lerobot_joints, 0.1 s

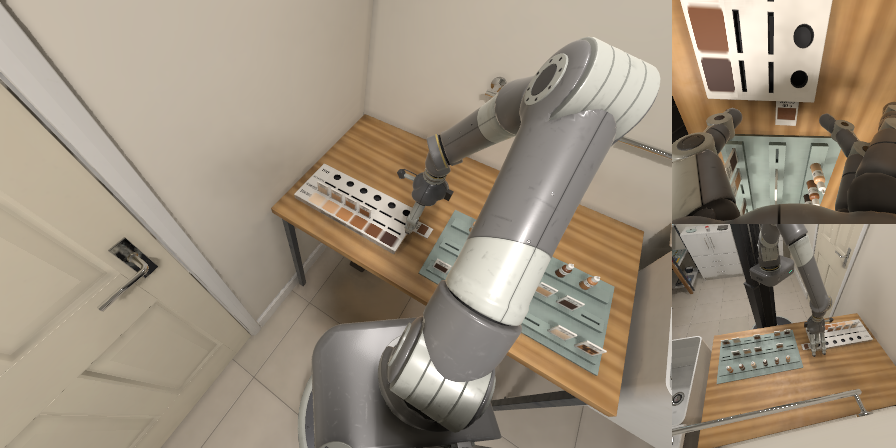R joints 37 44 22 109 -40 38 35, 553 -170 90, 2 -1 -100, 77 -64 2, 108, tips 0 -71 177, 30 124 157, 0 61 178, -30 125 157. Torso joints 797. Base. Camera 10 150 894, 55 -5 -84, -9 -100 0
{"j1.pos": 37.3, "j2.pos": 43.9, "j3.pos": 22.5, "j4.pos": 108.6, "j5.pos": -39.7, "j6.pos": 37.5, "j7.pos": 35.2, "grip.pos": 71, "thumb_x.pos": 0.0, "thumb_y.pos": -70.5, "thumb_z.pos": 176.5, "index_x.pos": 30.3, "index_y.pos": 124.5, "index_z.pos": 157.1, "middle_x.pos": 0.0, "middle_y.pos": 60.6, "middle_z.pos": 178.4, "ring_x.pos": -30.3, "ring_y.pos": 124.8, "ring_z.pos": 156.7, "t1.pos": 797.3, "forward.pos": 0.0, "left.pos": 0.0, "turn_left.pos": 0.0}

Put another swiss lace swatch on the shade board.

{"j1.pos": 38.5, "j2.pos": 48.2, "j3.pos": 21.9, "j4.pos": 106.5, "j5.pos": -41.3, "j6.pos": 36.1, "j7.pos": 35.1, "grip.pos": 60, "thumb_x.pos": 0.0, "thumb_y.pos": -62.5, "thumb_z.pos": 175.5, "index_x.pos": 30.3, "index_y.pos": 124.4, "index_z.pos": 157.2, "middle_x.pos": 0.0, "middle_y.pos": 49.6, "middle_z.pos": 177.4, "ring_x.pos": -30.3, "ring_y.pos": 124.8, "ring_z.pos": 156.7, "t1.pos": 796.4, "forward.pos": 0.0, "left.pos": 0.0, "turn_left.pos": 0.0}
